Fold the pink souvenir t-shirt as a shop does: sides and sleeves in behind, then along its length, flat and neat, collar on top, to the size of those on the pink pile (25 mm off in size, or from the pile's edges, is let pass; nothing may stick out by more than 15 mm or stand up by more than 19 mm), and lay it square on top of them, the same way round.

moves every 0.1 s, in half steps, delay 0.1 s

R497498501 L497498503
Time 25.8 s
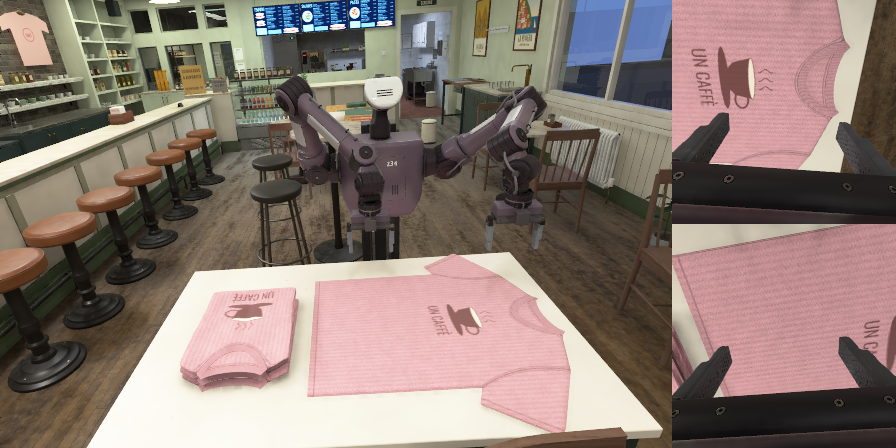C525 R519643505500600500600500494110e468530549 L611631476500600500600500494110e639548545

R496498501500502500500 L499500504500502500500
R493498502500504500500e490506492 L500500506500504500496
R487494500498508499500e482508492 L503502509500508500500
R482492498498512499500e479508493 L504504512500512500493
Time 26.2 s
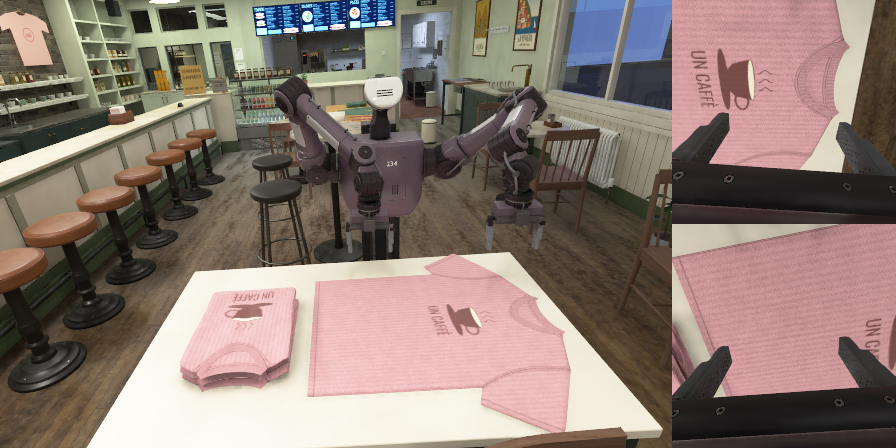C525 R518643505500600500600500492110e467531549 L612631477500600500600500492108e640549546

R473490498499516502500e475508494 L508508515500516500500
R468488496499520502500e466512493 L511510518498520499494
R462484494497526501500e460516495 L514514521498526499500
R456482494497530503500e457516496 L513514525500530500494
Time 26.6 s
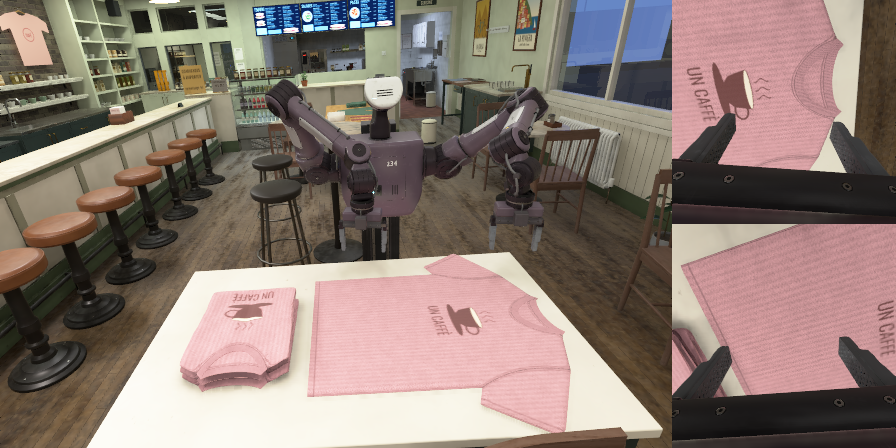C525 R512640503499600499598501478110e460532548 L614634480500600500598500478097e642550548

R452482493497532503500e457518496 L516516528501532498500
R450482492497532501500e458518499 L518516529500534500495e504494520
R448480491499534502500e460520501 L518518529500534500500e501490523
R448478491499534504500e462520500 L518518529500534500494
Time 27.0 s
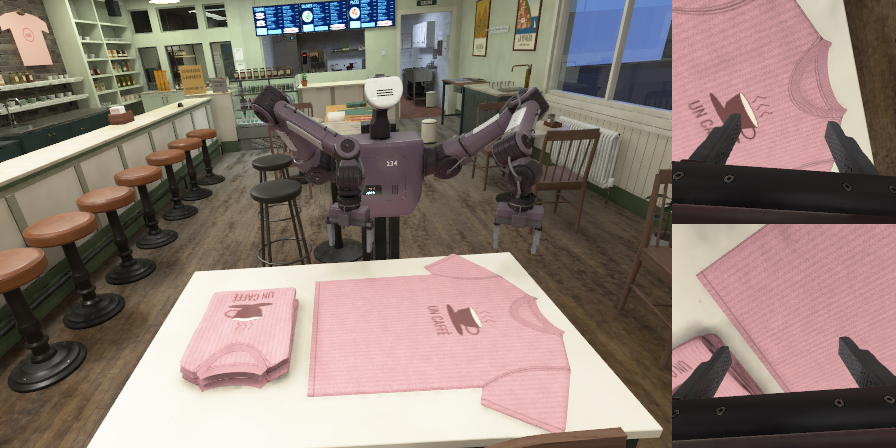C525 R502636501497600498589502455110e450536549 L618638485500600500589500455086e645550553

R450480492497534503500e465520499 L518518529500534500500
R450480492497534503500e466520499 L518518529500534500494
R448480491497534503500e473518504 L518518529501534498500
R448480491497534503500 L518518529501534498494
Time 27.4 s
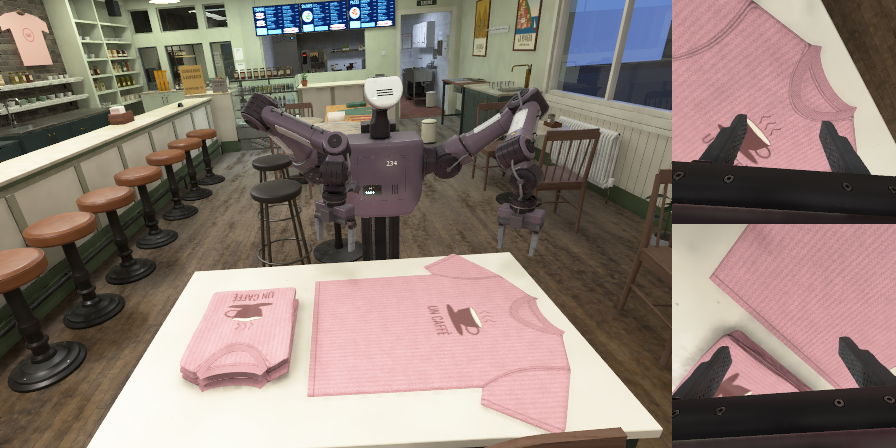C525 R491632499494600497575503433110e441541549 L622642491499600500574500433074e648551558

R448480491497534503500 L518516529500534500500
R450480492497534503500 L519516532500534500495
R450480492499534504500 L520518530498534499500
R450480492499534504500 L518518529500532500494
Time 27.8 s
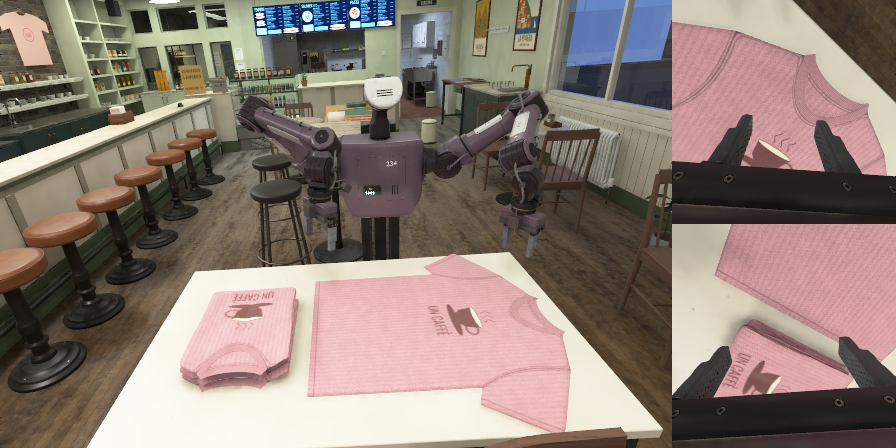C525 R480628496492600497555502416110e436542553 L627646497500600500554500416063e652554564

R448480491497534503500 L518518529500534500500
R448480491497534503500 L518518529501534498494
R450480492497534503500 L518518529501534498500
R452480493497532503500 L518516529500532500496
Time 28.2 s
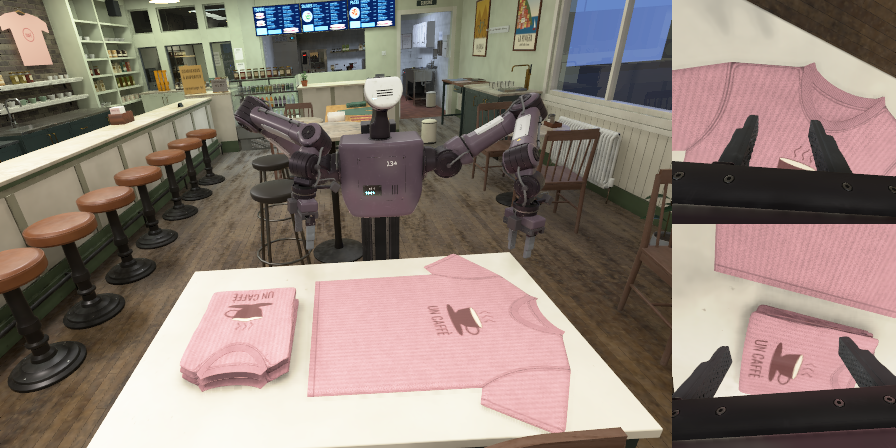C525 R469623494489599498531502405110e433543556 L631651503500600500531500405051e654557570

R456482494497530503500 L517514527498528499500
R461486496497526501500e503496505 L513514523500526500500
R468488496499520502500 L511510518500522500500
R474488496499516502500 L510508516500518500497
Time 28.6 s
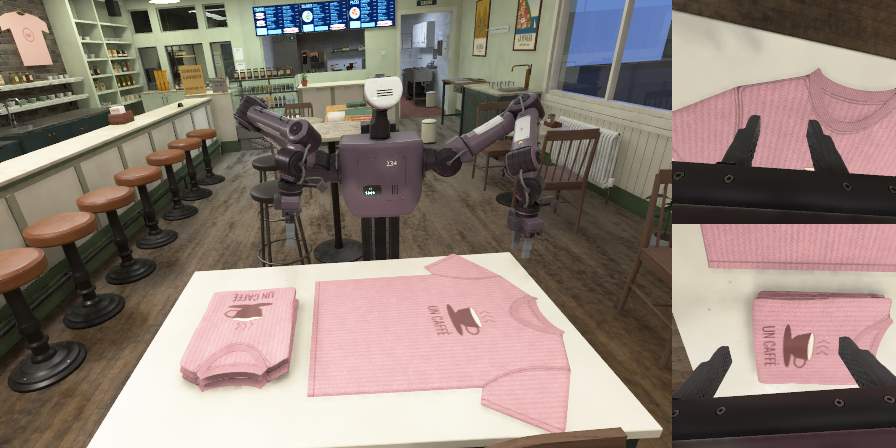C525 R460620492487599499510500400110e432543558 L634654508500600500509500400047e655557575

R482492498499512502500 L506506513500512500500
R487496500499510502500 L503504509501508498500
R491498501 L503500505
L501498503500502500500
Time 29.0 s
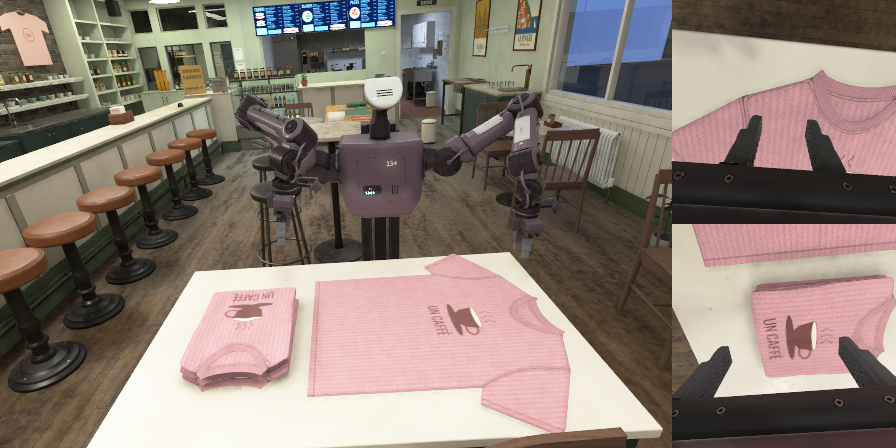C525 R456618491486599500501500400110e433542558 L636656510500600500501500400044e655557576

hold
hold
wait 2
R499498504 L497498503
R496498505 L496498505
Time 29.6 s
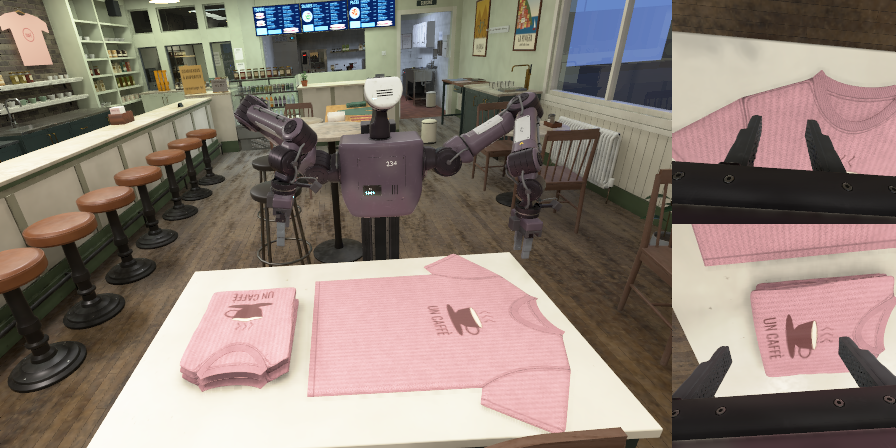C525 R456618491486599500501500400110e433542558 L636656510500600500500500400044e655557577

hold
hold
hold
R504506506 L499500502
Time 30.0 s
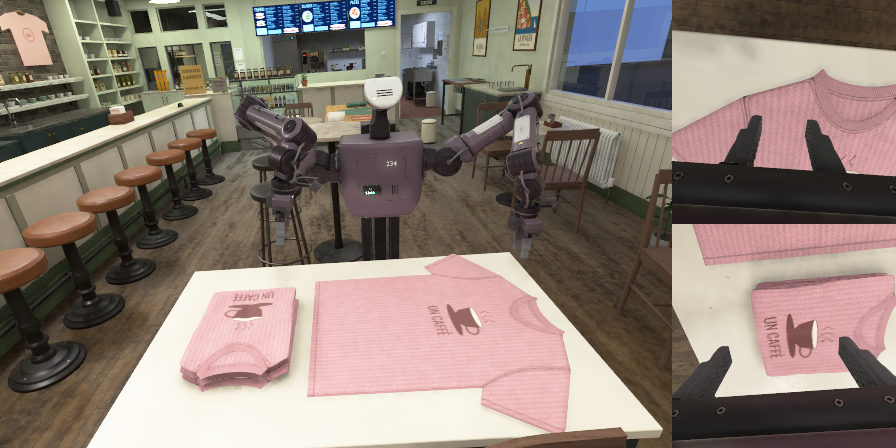C525 R456618492486599500501500400110e433542558 L636656510500600500500500400044e655557577

R509516511499500497494 L499506504
R513528517 L496512505
R518540523499500497487 L494516504
R525554527501500496500e485516495 L494522504
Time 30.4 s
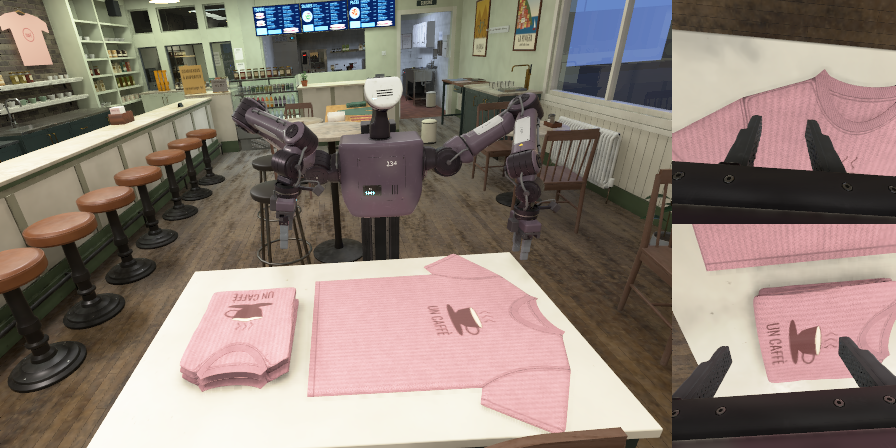C525 R458623494487599500501500400110e431544559 L635658511500600500500500400044e655558576

R528564530501500496479e484518492 L494528504
R529570533499500496500e480524489 L496532505
R527572532499500496492 L494532504
R526572530499500496500 L494530504
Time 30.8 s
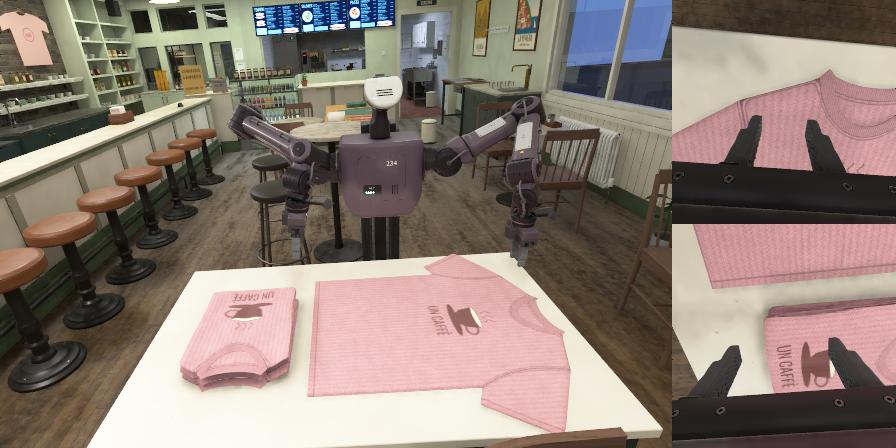C525 R464638500490599500501500400083e427549557 L634664511500600500500500400044e657560574

R525572527500500494492 L494530504
R523572525500500494500e482542473 L496530505
R520570523499500496492e480552470 L497528503498498499500
R517568520499500496500e482552471 L495528503
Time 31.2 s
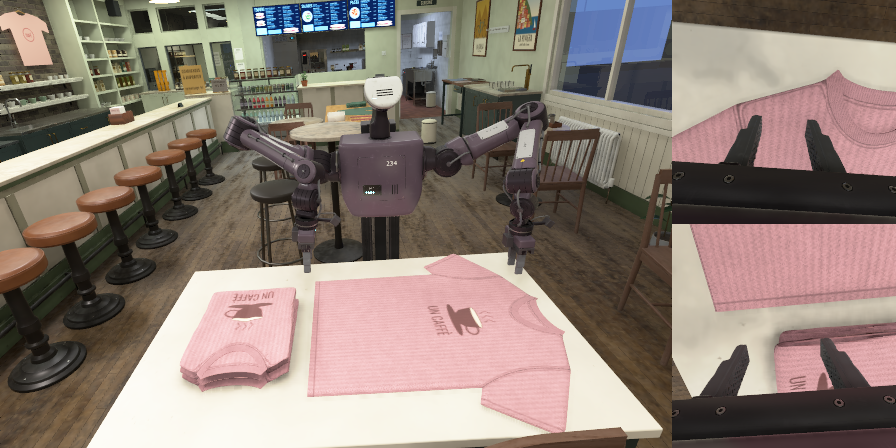C525 R470654506493600500501500400067e423556552 L634671512500600500500500400044e658564571

R515568518499500496492e484554472 L496528505
R512568515499500496500e488552473 L497528503
R511568512499500496493e487556477 L497528503
R508564509499500496500e485560480 L499526504
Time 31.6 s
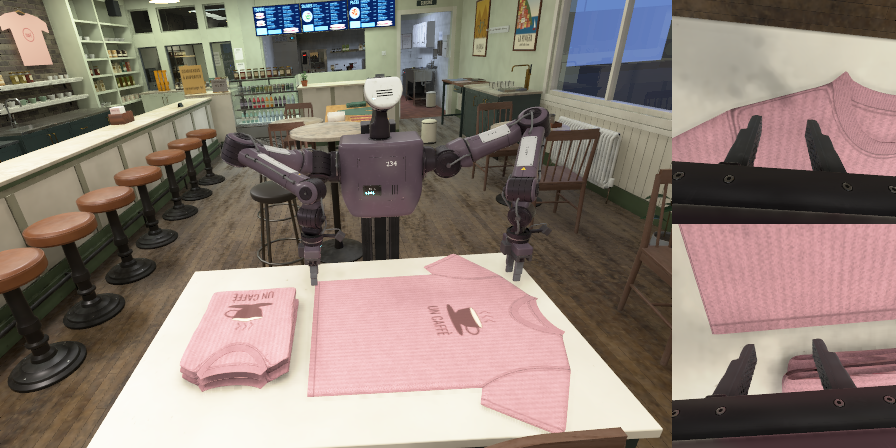C525 R473669509496600500501500400051e420568546 L633678512500600500501500400044e660568569

R506558508499500496496e488554485 L499522504
R504548508499500496500e493546489 L499518504
R501538504e494536494 L499514502
R499526502499500497500 L499510502
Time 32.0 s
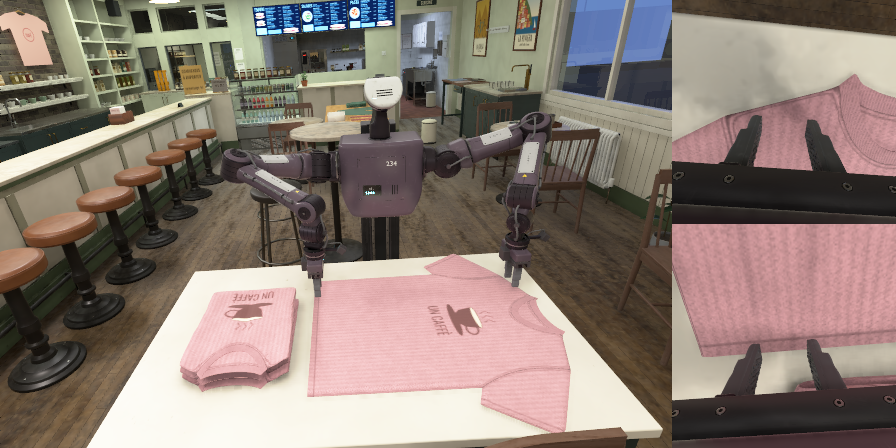C525 R475681510499600500501500400046e417579543 L633683512500600500501500400044e661572567

R499516502 L499506502
R499506502
R499502502500500500497
R499500502500500500497
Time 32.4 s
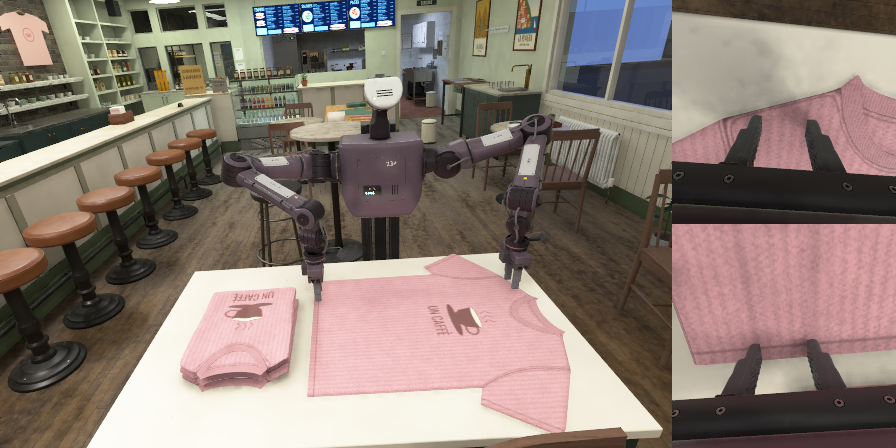C525 R475685510500600500501500400046e417583542 L633685512500600500501500400044e662574567

R499500502500500500497
R499498502501500498497
R499498502
hold
hold
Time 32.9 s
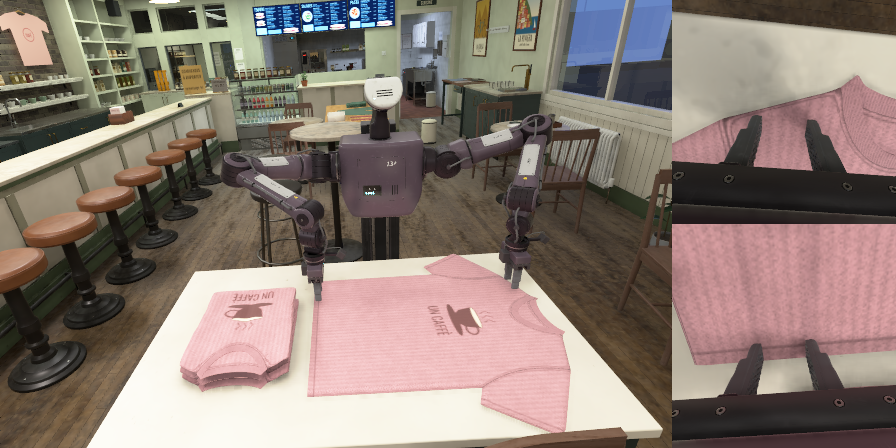C525 R475685510501600500501500400043e417583543 L633685512500600500501500400044e662574567

R499502502 L499502502
R501508503 L499506502
R502514501 L497510503
R502514501 L497510503
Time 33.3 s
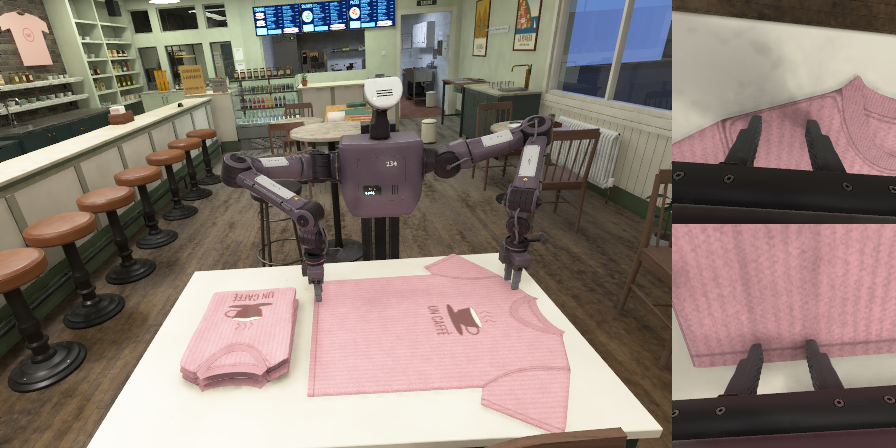C525 R475686510501600500501500400043e417583542 L633686512500600500501500400044e662574567

R501512503
R501508503
hold
L499500502
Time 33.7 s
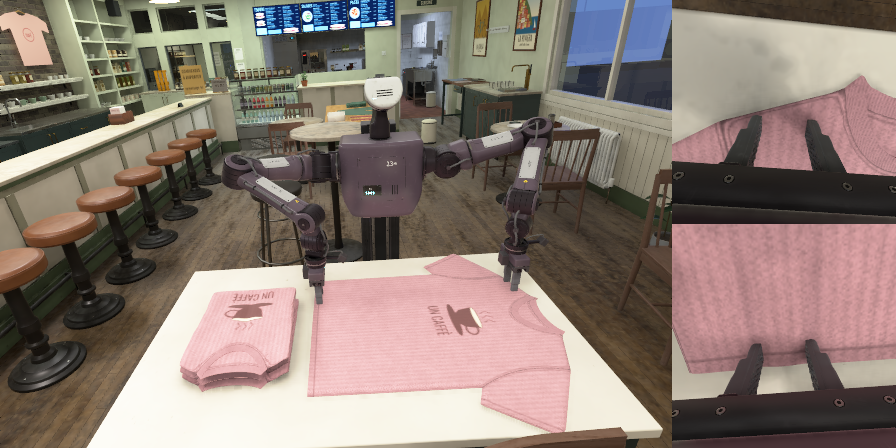C525 R476688510500600500501500400043e418584541 L632687512500600500501500400044e662576566

L499504502
L499504502
L499502502
L499502502
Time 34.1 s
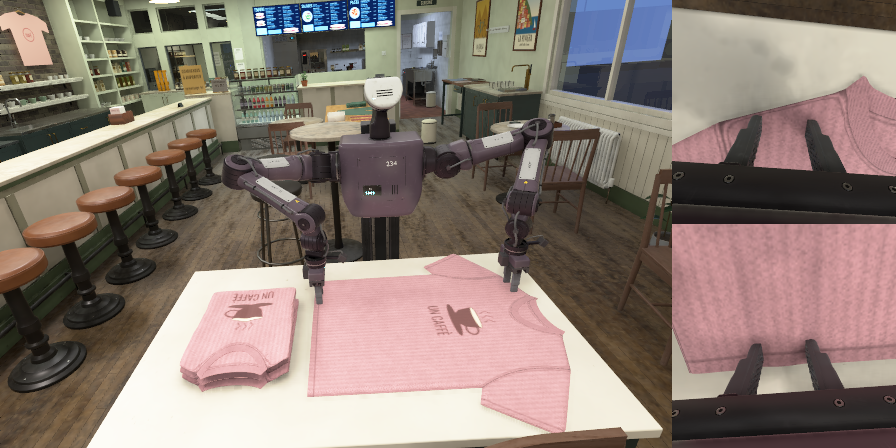C525 R476688510500600500501500400043e418584541 L632688512500600500501500400044e663577566

L499504502
hold
R499504502500500500495 L499504502500500500493
hold
R501502503500500500494
L499504502500500500504
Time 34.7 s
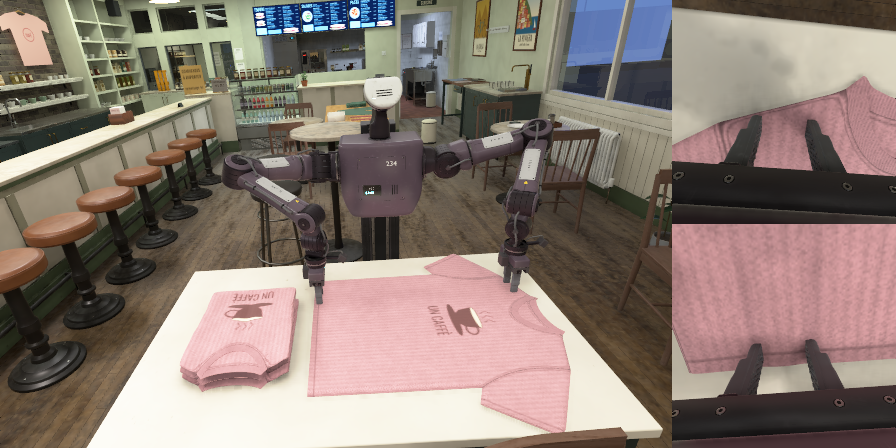C525 R475688510500600500501500400043e418584541 L632688512500600500501500400044e663577566

R499504502
L501502504
R499502502500500500494 L501502504500500500494
hold
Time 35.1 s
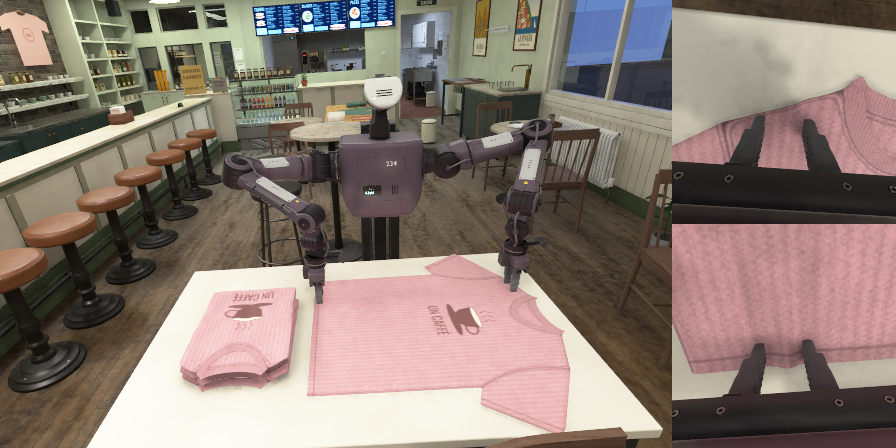C525 R476688510500600500501500400037e418584540 L632688512500600500501500400038e663577566

L499504502500500500493
R499504504 L499504502500500500504
L501502504500500500508
L501504504
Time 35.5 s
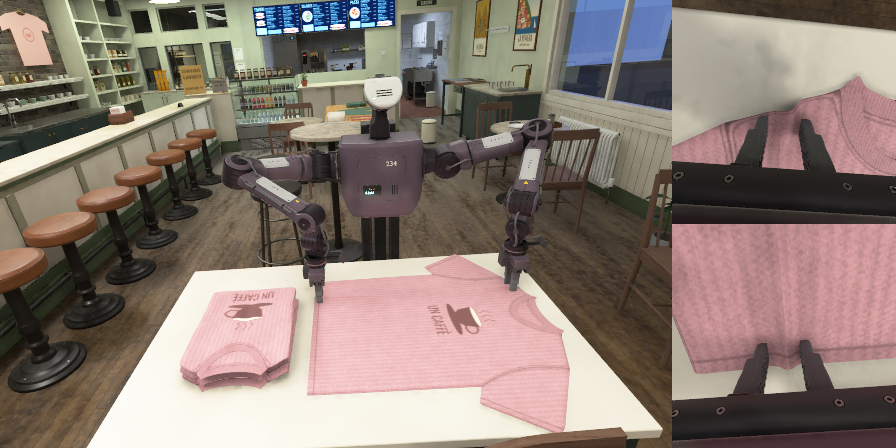C525 R476688510500600500501500400032e418584540 L632688512500600499501499400031e663577566

R499502504500500500493 L501504504500500500493
hold
hold
R499504502
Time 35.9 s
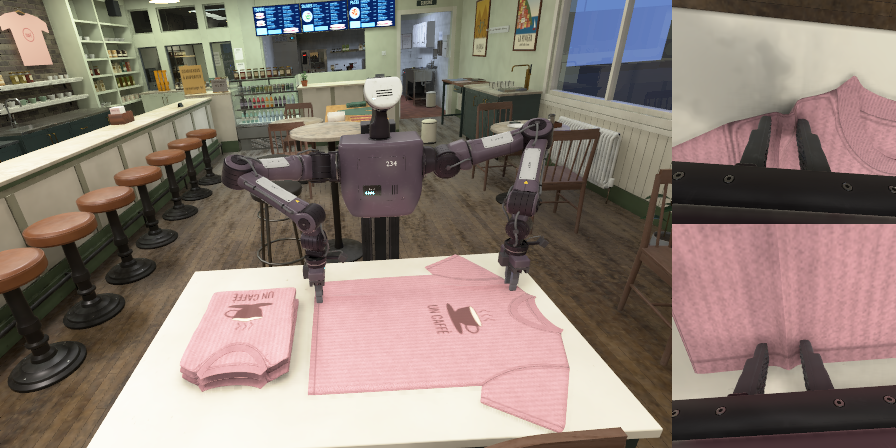C525 R476688510500600499501499400030e418584541 L632688512500600499501499400025e663577566

hold
hold
R499504502500500500494 L501504504501500498493
L501506504
hold
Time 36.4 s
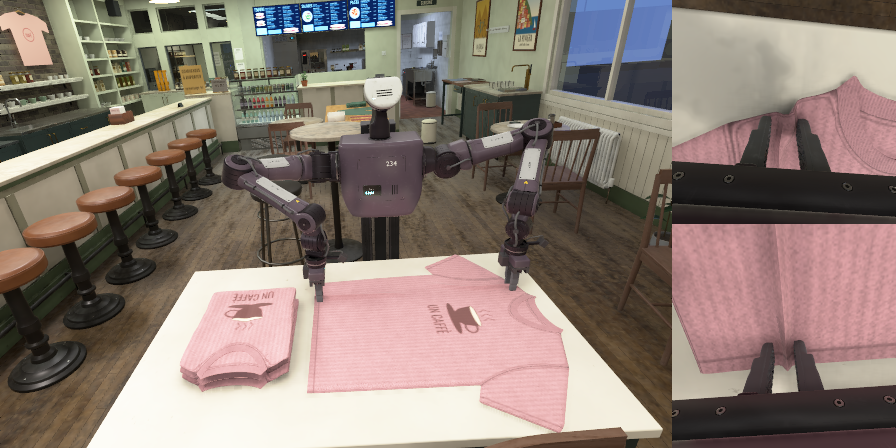C525 R476688510500600500501500400019e418584540 L632688512500600499501499400025e663577566

L501504504502500501504
L501504504500500500497
L501506504500500500500
R499504504501500498493 L501506504500500500493
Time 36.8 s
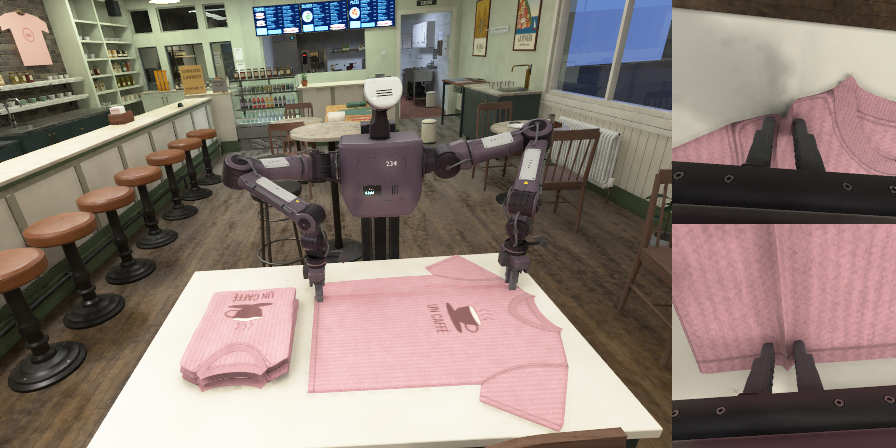C525 R476688510500600500501500400019e418584540 L632688512500600499501499400019e663577566

L501504504
R499504502500500500500
hold
hold
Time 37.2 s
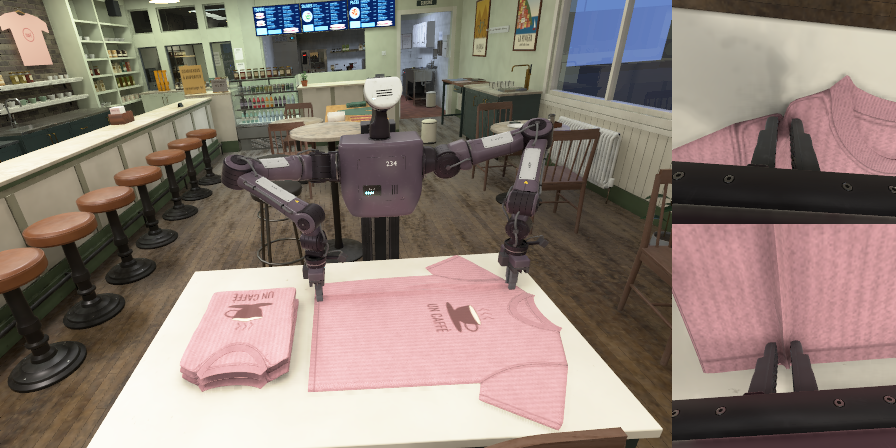C525 R476688510500600500501500400013e418584541 L632688512500600499501499400012e663577566

hold
R499506504500500500495 L501504504501500498496
hold
R499504504 L499504504502500501500
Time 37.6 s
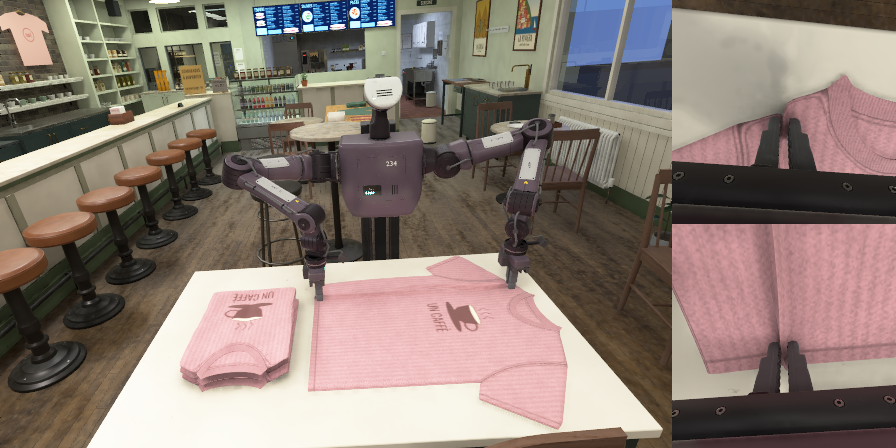C525 R476688510500600499501499400007e418584541 L632688512500600499501499400008e663577566

hold
hold
L501506504
hold
L501504504
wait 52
R499502504
R499500504e497510501 L501502504
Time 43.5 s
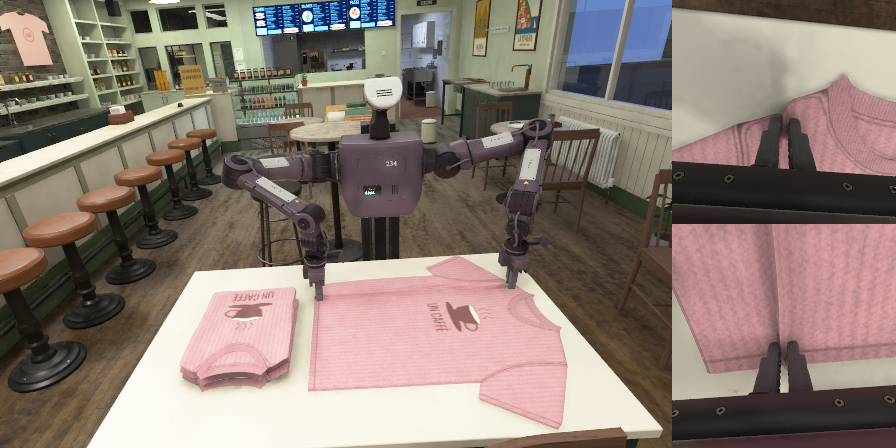C525 R476688510500600499501499400007e418584541 L632688512500600500501500400008e663577566

R499496502e495512503 L499496504
R499490502500500500495e494508504 L499490502499500497500
R498484499498500499500e499502504 L501484498496500499495
R499478496 L501478496
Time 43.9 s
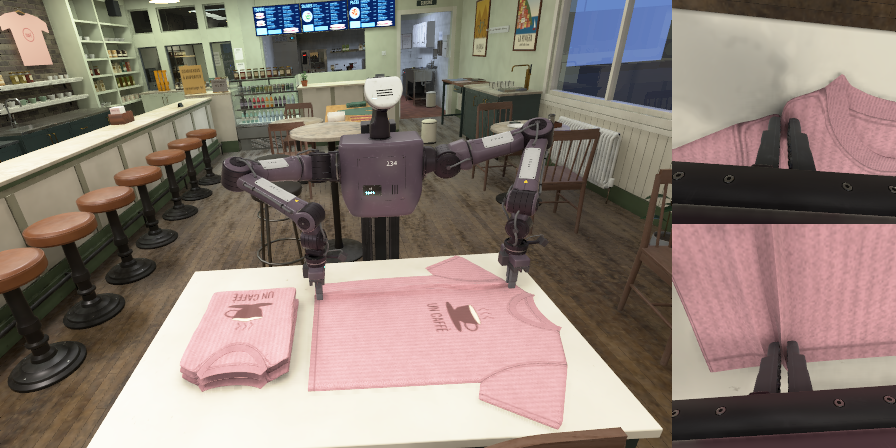C525 R476686510500600499501499400006e417586542 L632687511500600499501499400007e663576566

R499472489496500501500 L499472491496500499500
R499468485496500501500 L498468487496500499500
R498464480496500501500 L500464481496500501500
R500464475e504474499 L499462477
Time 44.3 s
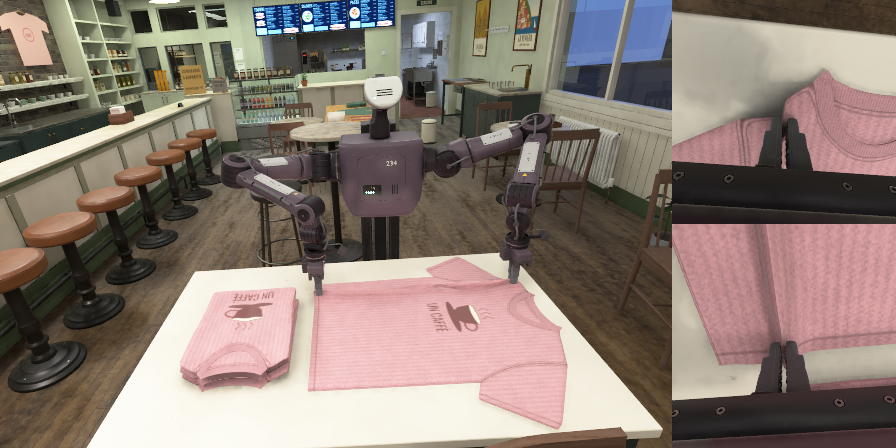C525 R476680507500600497501497400004e416584543 L632680509501600497501497400004e662573567

R500466475496500499500 L499464477497500501500
R499468477 L501466477496500499500
R498472480497500501500 L501470479496500499500
R499476483 L499476485
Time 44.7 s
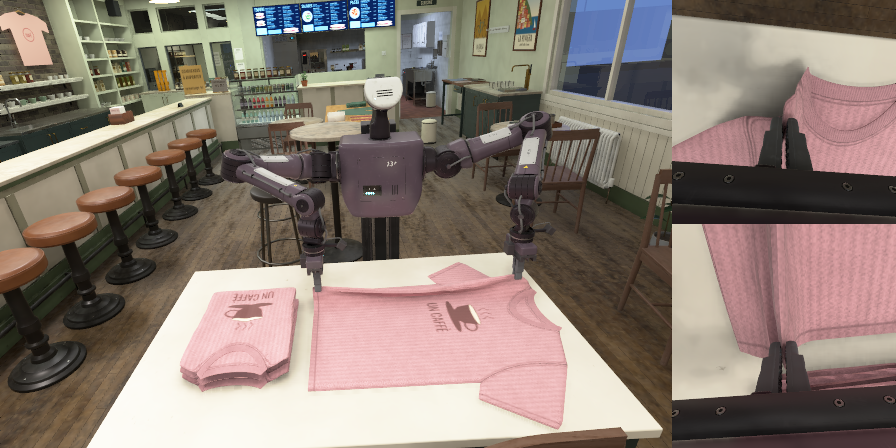C525 R476673501500600495501495400004e417580543 L632673503501600494501494400004e661571568

R500484487498500499500 L499484489
R499490491 L500490494498500499500
L501494498
hold
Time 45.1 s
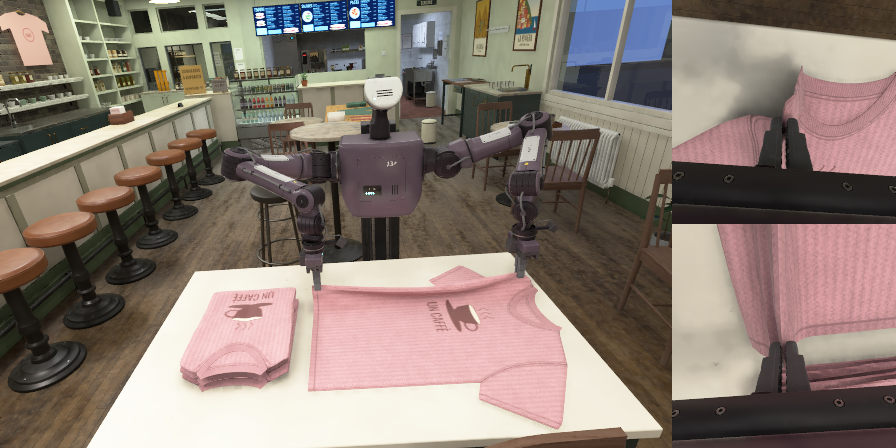C525 R476670498500600494501494400004e418578543 L632670500500600493501493400004e661571567

hold
hold
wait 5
R498496499 L498496499
R499492496 L499492496
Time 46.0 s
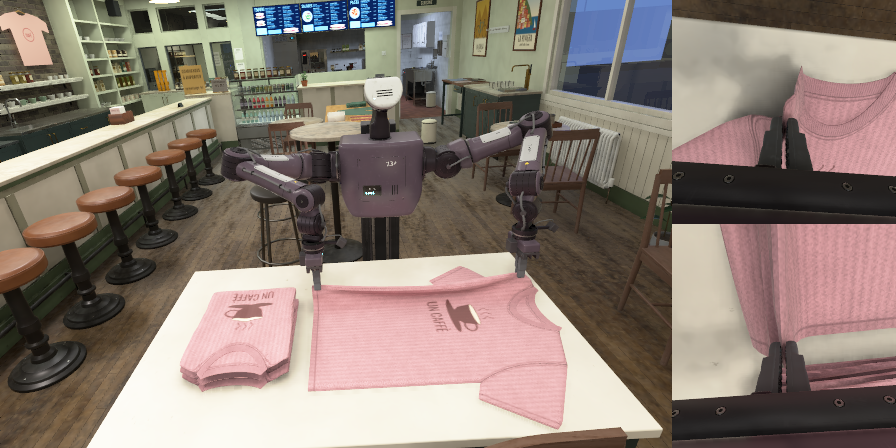C525 R476670498500600494501494400004e418578543 L632670500501600493501493400004e661571567

R499488491497500501500 L501488492
R498484487 L499484489498500499500
R499480483496500499500 L501480485497500501500
R498476480496500499500 L501474479496500501500
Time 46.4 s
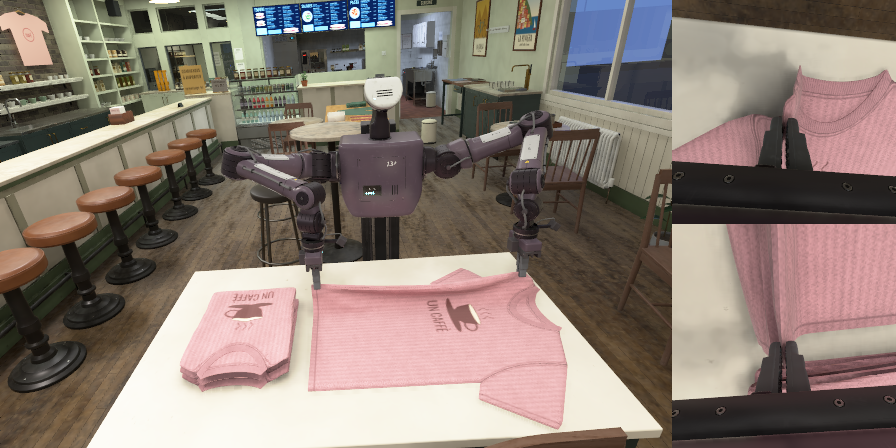C525 R476667496500600492501492400004e418577542 L632667497500600492501492400004e660570566

R497472476496500501500 L499470477
R499468470496500501500 L499466472496500499500
R499464466496500501500e515474492 L501462466494500500500
R498460461496500501500e521460492 L500458462494500500500
